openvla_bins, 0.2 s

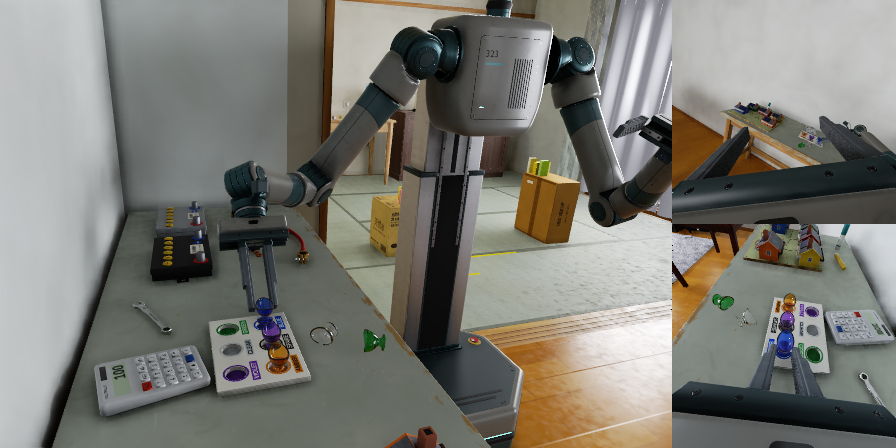R -132 142 815, 20 88 -42, -95 7 -31, 28. L 579 -131 819, -76 25 -60, -59 -64 49, 128. Camera 443, 4 -95 -32

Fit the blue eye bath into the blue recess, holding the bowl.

128 132 129 128 128 128 53 128 128 128 128 128 128 255
